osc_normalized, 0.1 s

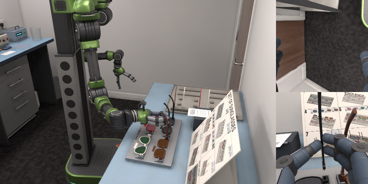R 518 -609 1011, 96 -27 5, -27 -96 3, 0, tips 0 -8 145, 12 8 145, -12 8 146. L 234 192 821, 51 -16 -84, -82 20 -53, 126, tips 0 75 145, 12 -74 147, -12 -74 147. Base. Camera 461 -1624 1652, -7 89 -44, 100 7 -2

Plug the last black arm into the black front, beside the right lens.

[0.003, -0.001, -0.031, 0.005, -0.005, -0.017, 1.00, 0.000, 0.000, 0.000, 0.000, 0.000, 0.000, 0.000, 0.000, 0.000, 0.000, 0.000, 0.000, 0.000, 0.000, 0.000, -1.00, 0.000, 0.000, 0.000, 0.000, 0.000, 0.000, 0.000, 0.000, 0.000, 0.000, 0.000, 0.000]
